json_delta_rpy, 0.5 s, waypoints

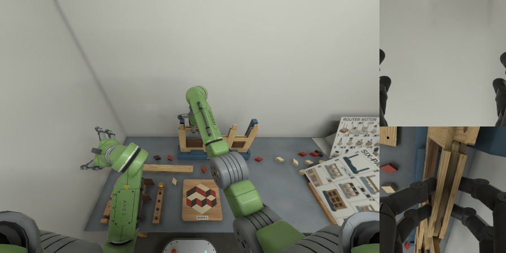R 641 -30 289, 20 0 -98, 96 21 20, 16, tips 18 -11 146, 18 21 145, -18 12 146, -18 -20 146. L 415 364 410, 44 80 -40, -83 20 -51, 126, tips 18 74 146, 18 -74 146, -18 -74 147, -18 74 147. Base. Head 0 45. Camera 115 1 831, 71 0 -71, 0 -100 0

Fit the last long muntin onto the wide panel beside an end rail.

{"right": {"position": {"x": 2.9, "y": 0.3, "z": -5.9}, "rotation": {"roll": 0.3, "pitch": 9.2, "yaw": 0.4}, "grip": 0.01, "thumb": {"thumb_x": 0.0, "thumb_y": 25.3, "thumb_z": -14.4}, "index": {"index_x": 0.0, "index_y": -34.3, "index_z": -17.5}, "middle": {"middle_x": 0.0, "middle_y": -34.9, "middle_z": -21.5}, "ring": {"ring_x": 0.0, "ring_y": 33.0, "ring_z": -17.0}}, "left": {"position": {"x": -0.2, "y": 0.0, "z": 0.1}, "thumb": {"thumb_x": 0.0, "thumb_y": -0.4, "thumb_z": 0.0}, "middle": {"middle_x": 0.0, "middle_y": 0.7, "middle_z": 0.7}, "ring": {"ring_x": 0.0, "ring_y": 0.3, "ring_z": -0.1}}}
